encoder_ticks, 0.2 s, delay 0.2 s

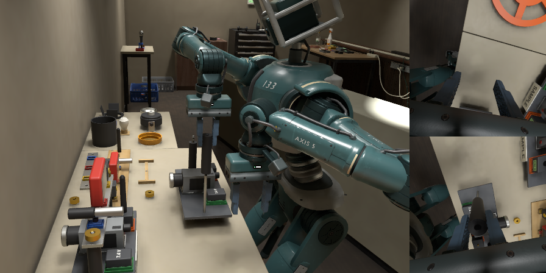R joints 116 -7 -90 90 -64 86 7, 307 132 271, 0 1 -100, 100 -1 0, 27. L joints 112 100 -96 141 99 -103 -47, 249 359 203, 0 1 -100, 100 2 0, 57. Torso joints 401. Base. Camera 480 1034 628, -17 -92 -35, -99 17 4
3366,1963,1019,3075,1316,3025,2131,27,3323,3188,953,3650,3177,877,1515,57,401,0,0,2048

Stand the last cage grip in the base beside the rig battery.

3345,1959,997,3090,1295,2999,2141,16,3323,3187,953,3650,3177,877,1515,57,401,0,0,2048
